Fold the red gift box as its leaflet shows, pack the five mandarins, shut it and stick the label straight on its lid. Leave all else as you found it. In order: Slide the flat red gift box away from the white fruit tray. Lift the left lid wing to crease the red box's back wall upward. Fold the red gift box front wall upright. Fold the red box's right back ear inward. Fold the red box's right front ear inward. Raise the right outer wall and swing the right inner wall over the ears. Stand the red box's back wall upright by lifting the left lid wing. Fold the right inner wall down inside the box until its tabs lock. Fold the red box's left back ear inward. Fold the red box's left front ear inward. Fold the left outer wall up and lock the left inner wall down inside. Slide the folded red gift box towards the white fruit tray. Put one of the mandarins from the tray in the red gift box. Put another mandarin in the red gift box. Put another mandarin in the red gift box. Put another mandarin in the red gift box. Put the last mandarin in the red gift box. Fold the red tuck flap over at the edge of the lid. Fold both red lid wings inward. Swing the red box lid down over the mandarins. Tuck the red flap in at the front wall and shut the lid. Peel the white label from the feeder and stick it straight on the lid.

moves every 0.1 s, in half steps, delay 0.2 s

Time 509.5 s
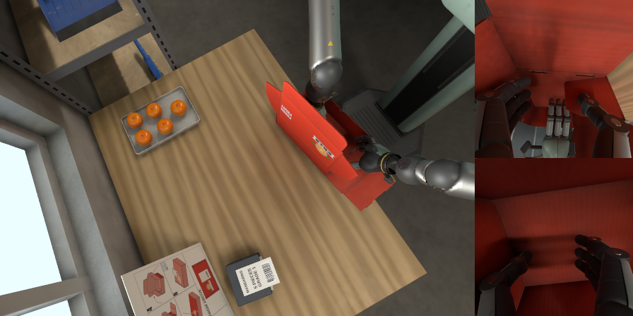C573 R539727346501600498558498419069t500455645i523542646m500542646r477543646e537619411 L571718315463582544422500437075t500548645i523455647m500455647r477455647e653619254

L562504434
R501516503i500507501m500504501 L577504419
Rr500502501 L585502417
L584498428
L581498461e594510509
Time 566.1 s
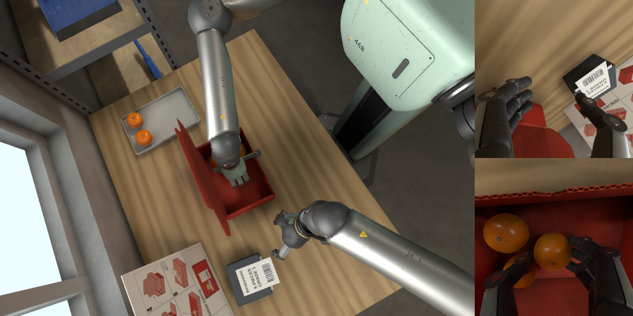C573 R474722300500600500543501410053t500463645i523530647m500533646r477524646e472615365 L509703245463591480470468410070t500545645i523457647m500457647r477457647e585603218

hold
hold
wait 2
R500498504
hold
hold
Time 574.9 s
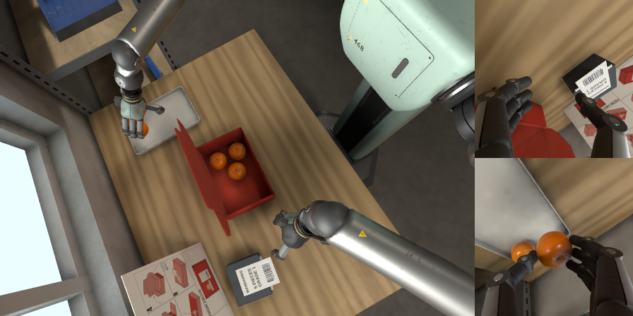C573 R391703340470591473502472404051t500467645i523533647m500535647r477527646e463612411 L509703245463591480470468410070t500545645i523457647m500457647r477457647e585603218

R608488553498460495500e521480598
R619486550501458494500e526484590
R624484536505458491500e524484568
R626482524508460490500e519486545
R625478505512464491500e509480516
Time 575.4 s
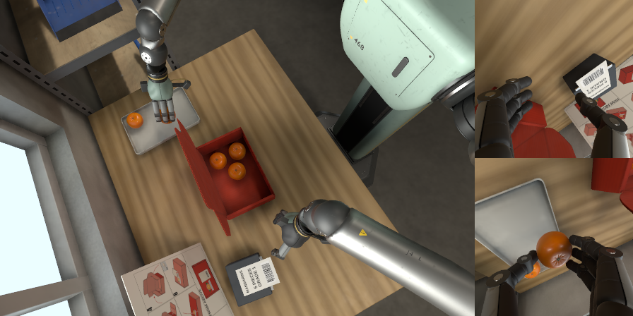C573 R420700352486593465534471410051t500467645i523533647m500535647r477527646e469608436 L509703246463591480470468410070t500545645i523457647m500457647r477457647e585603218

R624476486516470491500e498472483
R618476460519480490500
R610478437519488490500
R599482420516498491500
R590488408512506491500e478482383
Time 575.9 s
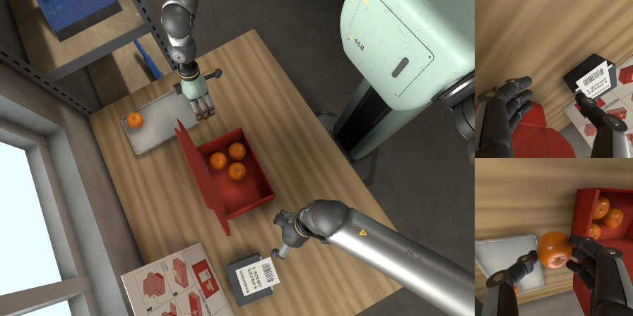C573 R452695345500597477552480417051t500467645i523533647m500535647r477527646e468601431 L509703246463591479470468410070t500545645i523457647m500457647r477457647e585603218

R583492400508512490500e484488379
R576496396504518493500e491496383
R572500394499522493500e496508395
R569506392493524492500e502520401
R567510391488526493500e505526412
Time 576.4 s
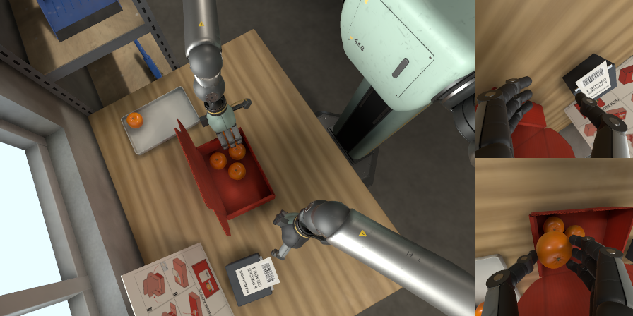C573 R474694318506598483540482410051t500467645i523533647m500535647r477527646e464599401 L509703245463591480470468410070t500545645i523457647m500457647r477457647e585603218

R563516398486524497500e509532418
R554530415486522497500e508538436
R538546434488518498500
R519566462492510498500
R504576484496504500500
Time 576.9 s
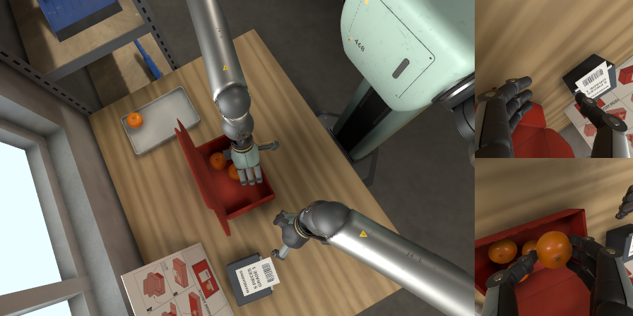C573 R489701292505596472519471406051t500467645i523533647m500535647r477527646e466608380 L509703245463591480470468410070t500545645i523457647m500457647r477457647e585603218

R496570498
R496560503
R498546504e502526496
R501532503e503520495
R503518504e502514496
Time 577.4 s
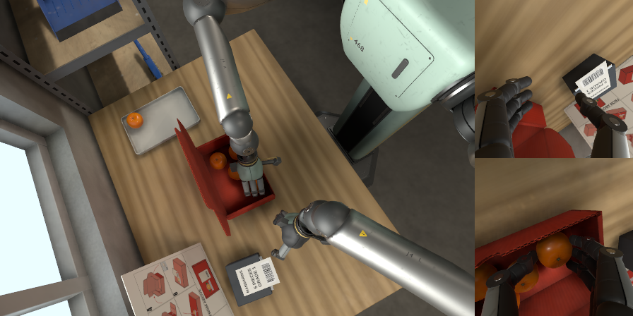C573 R489719289505595470517469406051t500467645i523533647m500535647r477527646e467620377 L509703245463591480470468410070t500545645i523457647m500457647r477457647e585603218

R501508503e501506498
hold
hold
hold
Rt500505499i500497500m500495500
R498500504t500499500i500499500m500499500
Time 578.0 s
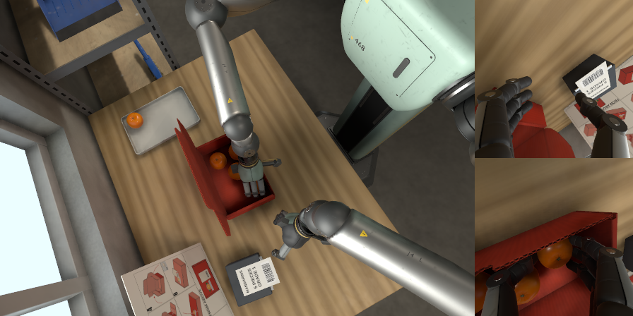C573 R490722289505595470517469406050t500467645i523533647m500535647r477527646e467621376 L509703245463591480470468410070t500545645i523457647m500457647r477457647e585603218

R498498504i500501500m500501500r500501500
Rt500499500
R498496504t500499500i500501500m500501500r500502500
R501492503t500499500i500501500m500501500r500502500
R501482503t500495500i500505500m500505500r500506500
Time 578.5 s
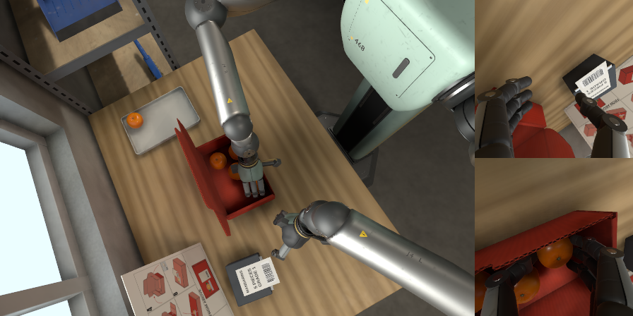C573 R489721289505595470517469406055t500465645i523535647m500537647r477528646e467621376 L509703245463591480470468410070t500545645i523457647m500457647r477457647e585603218

R501468503t500494500i500506500r500510500
R503444504i500504500m500503500
R505424507t500499501i500500499m500499500r500505501
R496416523500494500500t500497501i500502500m500501500r500505501e494442527
R484422546502486501500t500494500i500505500m500505500r500507500
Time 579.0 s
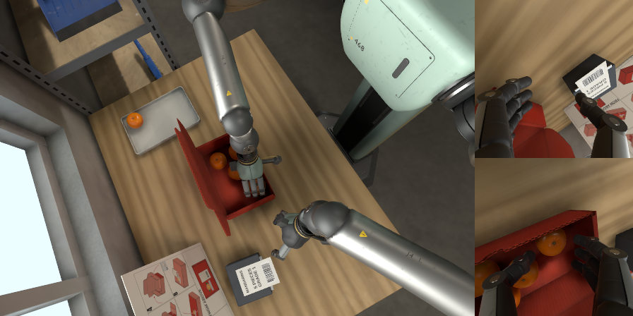C573 R490710290505595470517469406063t500460645i523539647m500541647r477537646e466615379 L509703245463591480470468410070t500545645i523457647m500457647r477457647e585603218

R465442576502478501500t500493500i500507500m500506500r500508500
R447464601504470502500m500504500
R435482613504468505500t500496500
R430488614503470506500e500478600
R427494615504474509500e506478597
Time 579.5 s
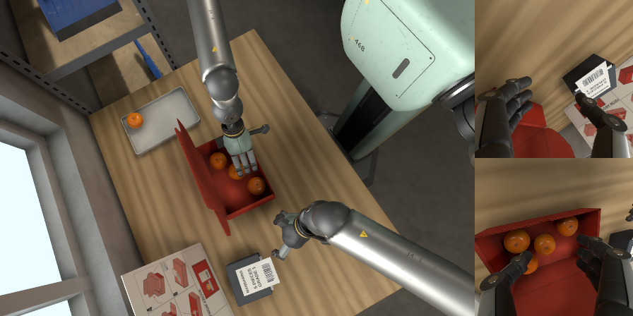C573 R479696311508596473538472412074t500454645i523545647m500546647r477545647e464604401 L509703246463591480470468410070t500545645i523457647m500457647r477457647e585603218

R422494612505478512500
R419500606506484515500
R412504602505492516500
R407508595503502520500e517502569
R400510586503510524500e516502557
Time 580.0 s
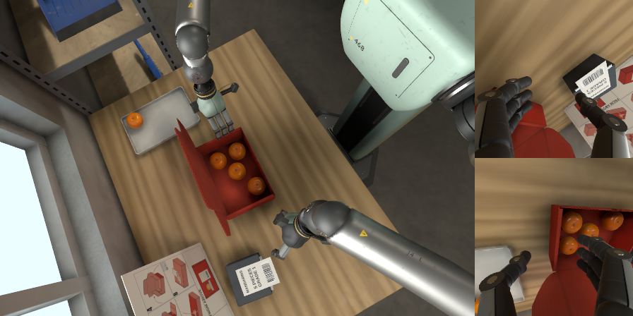C573 R456696340502597477556480419075t500453645i523545646m500546647r477546647e467601426 L509703246463591480470468410070t500545645i523457647m500457647r477457647e585603218

R392514571503522527500e510510535
R385520555502532529500e503516515
R380520535500544530500e495516493
R376520518497552530500e487516470
R372518500495558529500
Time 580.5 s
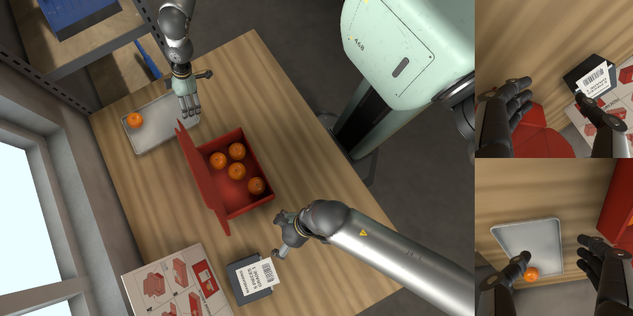C573 R425701359473595482538493408075t500453645i523545646m500546647r477546647e469604435 L509703246463591480470468410070t500545645i523457647m500457647r477457647e585603218

R373514487492562527500
R377510475491562525500
R387506469490558522500e479530388
R416502470491544516500
R448500478492530510500
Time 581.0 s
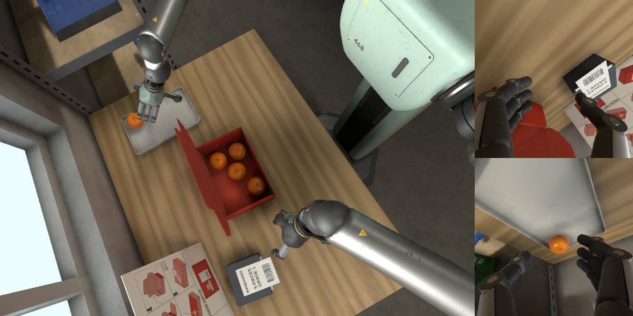C573 R390705356448585500485490402075t500453645i523545646m500546647r477546647e463611414 L509703246463591480470468410070t500545645i523457647m500457647r477457647e585603218

R477500487
R496498495498504504500
hold
hold
hold
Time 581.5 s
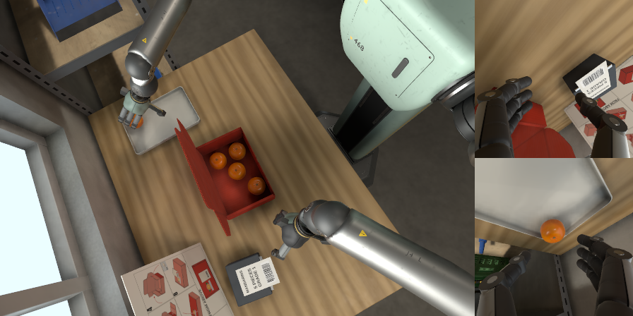C573 R382705354444583504472486405075t500453645i523545646m500546647r477546647e463614406 L509703246463591480470468410070t500545645i523457647m500457647r477457647e585603218

hold
R501498498
hold
hold
R502498501
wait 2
R497508501t500499500i500501500m500501500
R492522502
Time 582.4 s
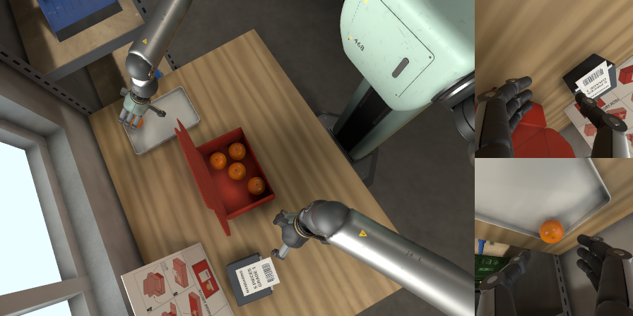C573 R382705353444583504472486405075t500453645i523545646m500546647r477546647e463614405 L509703246463591480470468410070t500545645i523457647m500457647r477457647e585603218

R484538505
R477546505
R474546506
R477542505t500501500i500498500m500499500r500498500
R483534502t500505500i500495500m500495500r500495500
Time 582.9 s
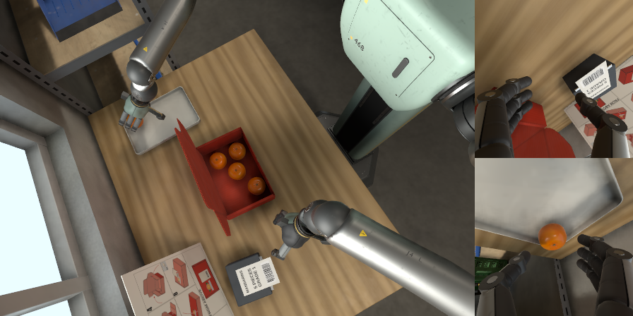C573 R377714354444583504472486405076t500452645i523546646m500546647r477546647e463621400 L509703246463591480470468410070t500545645i523457647m500457647r477457647e585603218

R490524501
R496512503i500495500m500495500r500495500
R498504504t500504500m500496500
R502500501t500502500m500498500
Rt500501500
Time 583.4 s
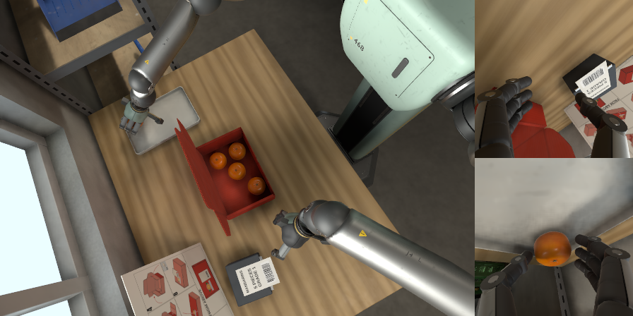C573 R373722354444583504472486405067t500456645i523541646m500541647r477541647e463627396 L509703246463591480470468410070t500545645i523457647m500457647r477457647e585603218

Rt500501500i500499500m500499500r500499500
Rt500505500i500497500m500497500r500497500
Rt500503500
Rt500505500i500495500m500495500r500495500
Rt500505500i500495500m500495500r500495500
Rt500505500i500495500m500495500r500495500
Rt500500499i500495500m500500499r500495500
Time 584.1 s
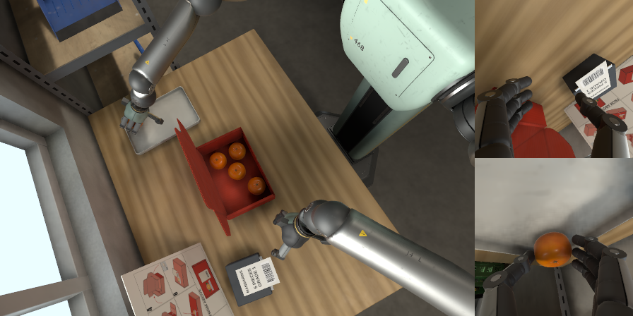C573 R373722354444583504472486405057t500461645i523536647m500536647r477536647e463627396 L509703246463591480470468410070t500545645i523457647m500457647r477457647e585603218

Ri500495500r500495500
Ri500495500r500495500
Ri500495500r500495500
Ri500501500r500494500
Ri500501500m500500501r500495500
